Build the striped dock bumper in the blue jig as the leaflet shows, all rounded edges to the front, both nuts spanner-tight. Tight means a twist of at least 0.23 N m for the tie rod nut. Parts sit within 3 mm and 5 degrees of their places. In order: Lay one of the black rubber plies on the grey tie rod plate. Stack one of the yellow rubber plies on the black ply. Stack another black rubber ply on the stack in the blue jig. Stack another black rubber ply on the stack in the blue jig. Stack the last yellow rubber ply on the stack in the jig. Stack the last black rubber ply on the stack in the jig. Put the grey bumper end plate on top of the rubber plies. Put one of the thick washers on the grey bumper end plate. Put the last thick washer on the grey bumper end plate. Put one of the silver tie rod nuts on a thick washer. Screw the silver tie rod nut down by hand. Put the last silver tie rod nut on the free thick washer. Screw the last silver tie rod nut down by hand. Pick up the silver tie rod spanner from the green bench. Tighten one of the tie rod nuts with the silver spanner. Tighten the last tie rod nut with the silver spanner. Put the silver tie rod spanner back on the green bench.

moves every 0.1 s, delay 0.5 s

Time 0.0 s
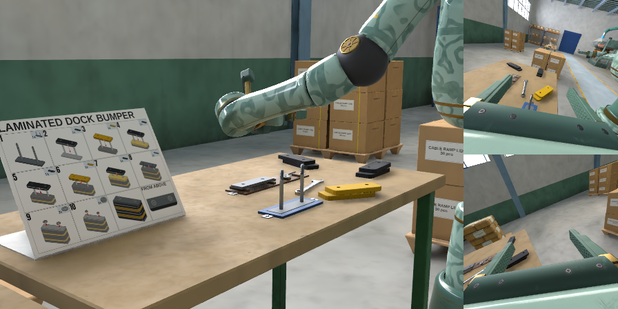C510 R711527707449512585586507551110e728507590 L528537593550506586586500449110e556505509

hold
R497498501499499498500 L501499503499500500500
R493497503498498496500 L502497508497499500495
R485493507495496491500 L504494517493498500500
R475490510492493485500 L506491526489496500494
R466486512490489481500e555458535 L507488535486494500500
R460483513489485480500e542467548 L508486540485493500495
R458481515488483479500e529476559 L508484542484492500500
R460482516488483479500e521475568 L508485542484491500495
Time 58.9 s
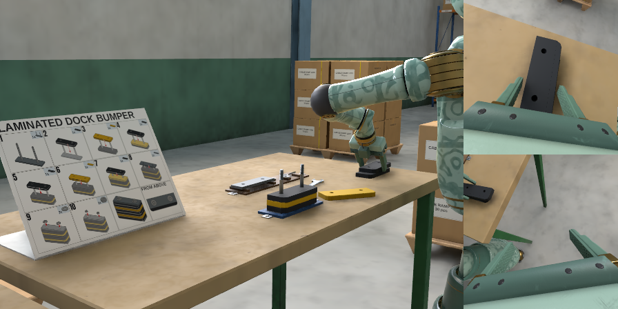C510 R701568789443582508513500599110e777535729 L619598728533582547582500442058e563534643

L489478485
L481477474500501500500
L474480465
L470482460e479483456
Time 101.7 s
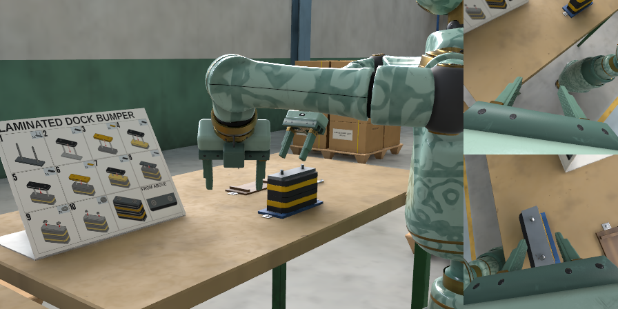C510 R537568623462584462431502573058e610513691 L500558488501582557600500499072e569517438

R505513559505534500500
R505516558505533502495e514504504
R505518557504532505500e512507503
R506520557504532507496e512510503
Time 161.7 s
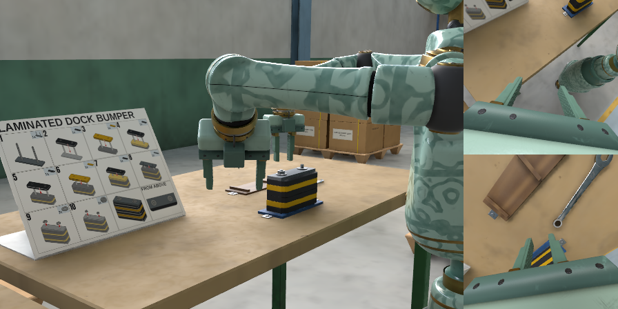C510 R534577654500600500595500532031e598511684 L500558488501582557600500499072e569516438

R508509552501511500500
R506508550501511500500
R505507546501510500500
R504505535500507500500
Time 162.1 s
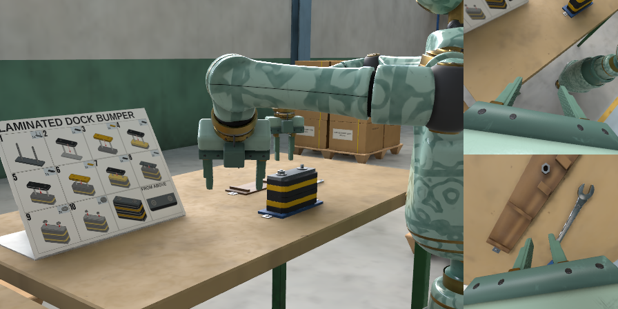C510 R536581677500600500599500516031e606513689 L500558488501582557600500499072e569516438

R503503523500505501500
R502501511
R501500504501501500500
hold
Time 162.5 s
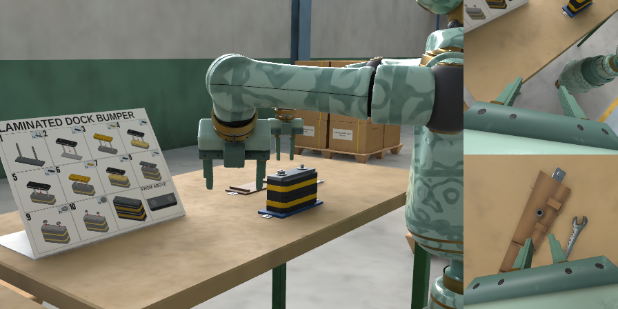C510 R539585699500600500600500499031e610516691 L500558488501582557600500499072e569516438

hold
R500505499
R501512499
R501521499
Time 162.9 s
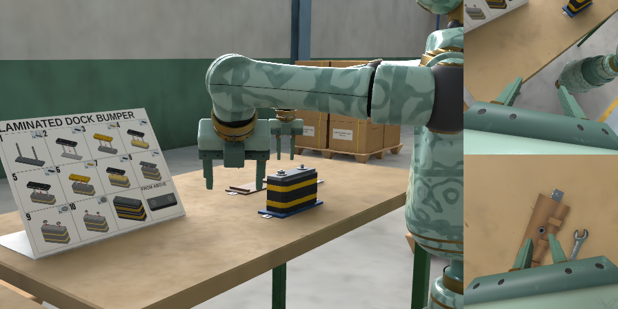C510 R540586708500600499600500493031e609517691 L500558488501582557600500499072e569516438

R501525499
R501522499
R501515500
R501510500
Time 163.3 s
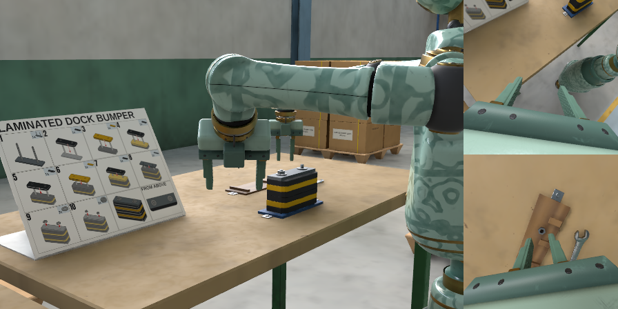C510 R540588708500600500600500493031e609518691 L500558488501582557600500499072e569516438

R501508499
hold
hold
hold
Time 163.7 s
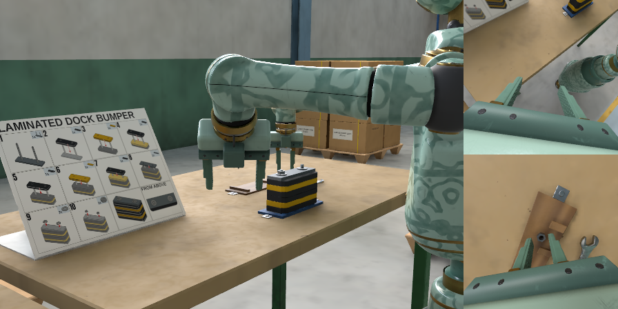C510 R540597708500600500600500493031e608523690 L500558488501582557600500499072e569516438

hold
R500500500500500500469
hold
hold
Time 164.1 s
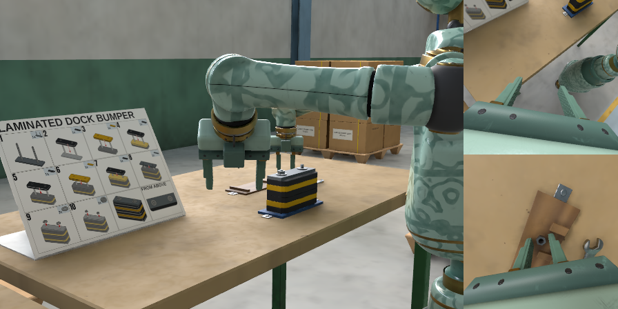C510 R540600708500600500600500493031e607525689 L500558488501582557600500499072e569516438

hold
R501498500
R501493500
R500487498
R500481488500496500500
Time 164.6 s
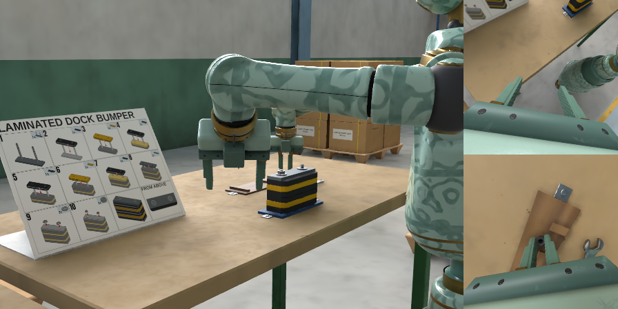C510 R540600708500600500600500493016e607525689 L500558488501582557600500499072e569516438

R501477476500491500500
R502477463500487500500
R502480453499484500500
R502482449499482499500
R502481449499482499500
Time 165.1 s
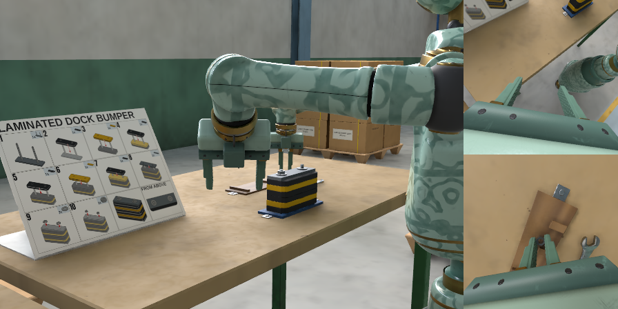C510 R540597707500600500600500493016e608523690 L500558488501582557600500499072e569516438

R503481449499482500500
R503481448499482500500
R502481448499482499500
R501481448499482499500
